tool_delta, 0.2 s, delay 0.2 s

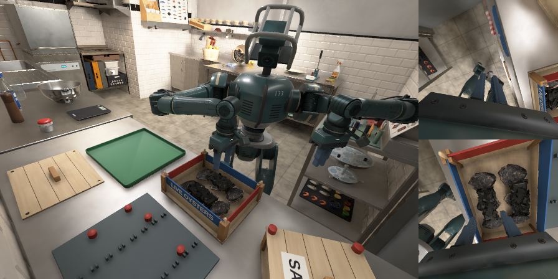R 78 411 538, 1 100 -1, -66 0 -75, 53. L 417 376 530, 0 100 0, -96 0 -27, 14. Base. Camera 543, 4 51 86, 100 -8 0

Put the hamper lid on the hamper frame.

R500499486500500500500 L500500501 B500500500
